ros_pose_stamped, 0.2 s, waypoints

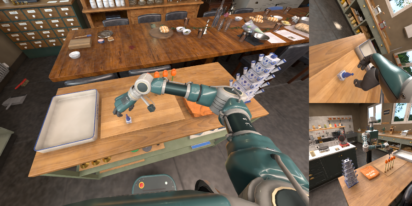R 453 128 127, 25 17 -95, -46 89 3, 38, tips 15 20 125, 23 73 126, 6 73 125, -10 40 66, -22 39 59. Base. Camera 127 -6 641, 59 -4 -81, -7 -100 0
pose: {position: {x: 0.4530, y: 0.1284, z: 0.1272}, orientation: {x: -0.231, y: 0.961, z: 0.052, w: 0.142}}
gripper: {position: 0.0378}
thumb: {thumb_x: 0.0151, thumb_y: 0.0202, thumb_z: 0.1246}
index: {index_x: 0.0234, index_y: 0.0729, index_z: 0.1257}
middle: {middle_x: 0.0065, middle_y: 0.0731, middle_z: 0.1250}
ring: {ring_x: -0.0098, ring_y: 0.0404, ring_z: 0.0658}
little: {little_x: -0.0216, little_y: 0.0395, little_z: 0.0591}
base: {forward: 0.0000, left: 0.0000, turn_left: 0.000}

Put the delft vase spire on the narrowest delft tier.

pose: {position: {x: 0.4531, y: 0.1279, z: 0.1230}, orientation: {x: -0.230, y: 0.961, z: 0.053, w: 0.144}}
gripper: {position: 0.0375}
thumb: {thumb_x: 0.0151, thumb_y: 0.0203, thumb_z: 0.1246}
index: {index_x: 0.0234, index_y: 0.0722, index_z: 0.1252}
middle: {middle_x: 0.0065, middle_y: 0.0733, middle_z: 0.1248}
ring: {ring_x: -0.0098, ring_y: 0.0404, ring_z: 0.0655}
little: {little_x: -0.0214, little_y: 0.0394, little_z: 0.0589}
base: {forward: 0.0001, left: -0.0002, turn_left: 0.000}
